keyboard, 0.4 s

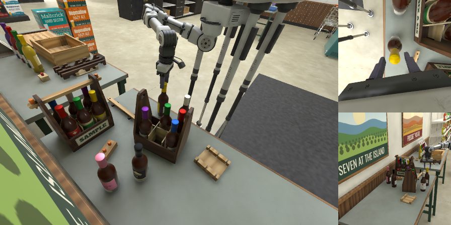R 13 441 676, 0 100 1, -34 1 -94, 52. Base. Camera 667, 6 69 72, 100 -9 0

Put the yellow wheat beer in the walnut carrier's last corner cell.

> f11 x40
